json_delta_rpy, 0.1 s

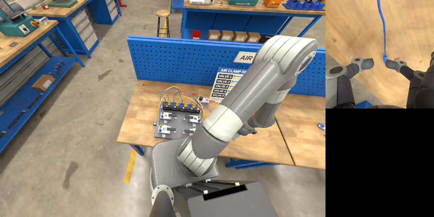R 189 -429 74, 6 -3 -100, 61 -79 6, 26, tips 0 -26 158, 30 124 157, 0 24 160, -30 125 157. Base. Camera 7 143 890, 51 -10 -85, -19 -98 0

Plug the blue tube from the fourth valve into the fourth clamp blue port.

{"arm": {"position": {"x": 1.2, "y": -9.0, "z": -7.8}, "rotation": {"roll": -1.8, "pitch": 2.6, "yaw": -0.1}}}
